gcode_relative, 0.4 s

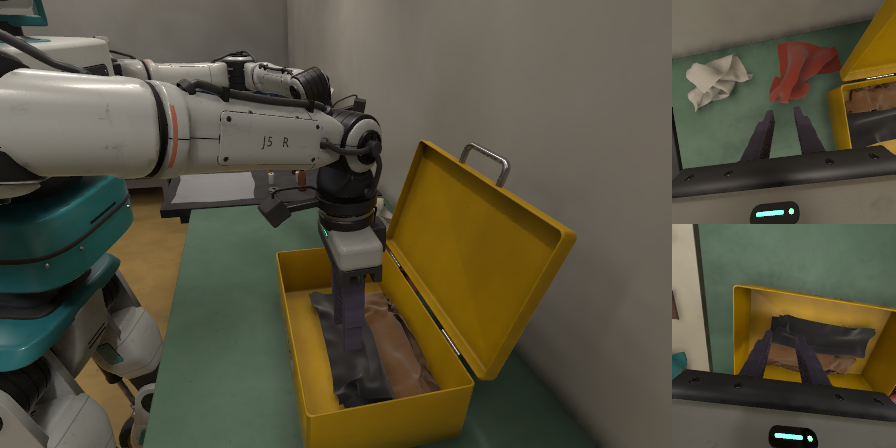R 550 -196 142, 5 1 -100, -22 97 0, 40. L 564 208 154, 33 7 -94, 20 -98 0, 34. Base. Camera 521 -600 511, 2 89 -46, 100 -1 3

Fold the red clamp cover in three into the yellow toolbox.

T2 G91 G1 X24.3 Y9.5 Z-34.1 A-0.4 B3.2 C-13.0 S46.3
